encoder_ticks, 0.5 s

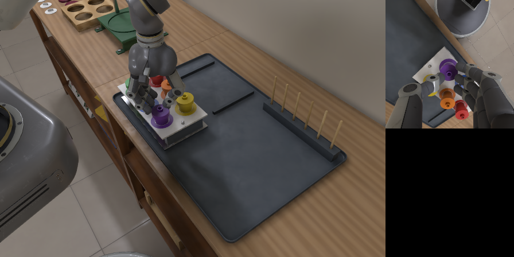R joints 33 54 48 126 -83 43 -61, 459 86 133, -3 4 -100, -49 87 4, 21, tips 0 -23 176, 30 21 178, 0 22 178, -30 21 178. Torso joints 937. Camera 50 -412 690, 50 47 -73, 63 -77 -6
2422,2659,2598,3485,1106,2537,1354,21,0,-23,176,30,21,178,0,22,178,-30,21,178,937

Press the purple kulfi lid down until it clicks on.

2391,2692,2557,3468,1068,2513,1393,22,0,-24,176,30,22,179,0,22,179,-30,22,178,936
